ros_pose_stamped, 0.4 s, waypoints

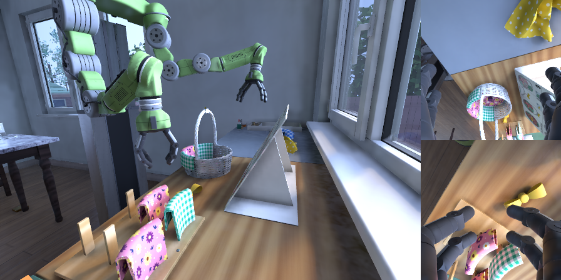R 453 -232 138, 2 3 -100, 66 75 4, 38, tips 18 -27 147, 18 27 146, -18 27 146, -18 -27 146. L 504 417 281, -5 -26 -97, 98 -18 0, 126, tips 18 74 147, 18 -74 147, -18 -74 147, -18 74 147. Base. Camera 871 -619 328, -51 83 -24, 86 51 -4
right_pose: {position: {x: 0.4534, y: -0.2319, z: 0.1379}, orientation: {x: 0.356, y: 0.934, z: 0.019, w: 0.003}}
right_gripper: {position: 0.0379}
right_thumb: {thumb_x: 0.0183, thumb_y: -0.0269, thumb_z: 0.1466}
right_index: {index_x: 0.0184, index_y: 0.0269, index_z: 0.1464}
right_middle: {middle_x: -0.0184, middle_y: 0.0274, middle_z: 0.1460}
right_ring: {ring_x: -0.0184, ring_y: -0.0269, ring_z: 0.1463}
left_pose: {position: {x: 0.5040, y: 0.4173, z: 0.2811}, orientation: {x: 0.761, y: 0.635, z: -0.101, w: 0.085}}
left_gripper: {position: 0.1261}
left_thumb: {thumb_x: 0.0184, thumb_y: 0.0740, thumb_z: 0.1466}
left_index: {index_x: 0.0184, index_y: -0.0741, index_z: 0.1465}
left_middle: {middle_x: -0.0184, middle_y: -0.0741, middle_z: 0.1465}
left_ring: {ring_x: -0.0184, ring_y: 0.0741, ring_z: 0.1465}
base: {forward: 0.0000, left: 0.0000, turn_left: 0.000}

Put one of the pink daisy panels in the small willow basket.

right_pose: {position: {x: 0.5109, y: -0.3268, z: 0.1280}, orientation: {x: 0.574, y: 0.818, z: 0.024, w: 0.018}}
right_thumb: {thumb_x: 0.0182, thumb_y: -0.0278, thumb_z: 0.1468}
right_index: {index_x: 0.0184, index_y: 0.0268, index_z: 0.1465}
right_middle: {middle_x: -0.0184, middle_y: 0.0275, middle_z: 0.1459}
right_ring: {ring_x: -0.0184, ring_y: -0.0274, ring_z: 0.1461}
left_pose: {position: {x: 0.5041, y: 0.4169, z: 0.2812}, orientation: {x: 0.761, y: 0.635, z: -0.101, w: 0.084}}
base: {forward: 0.0002, left: -0.0002, turn_left: 0.000}
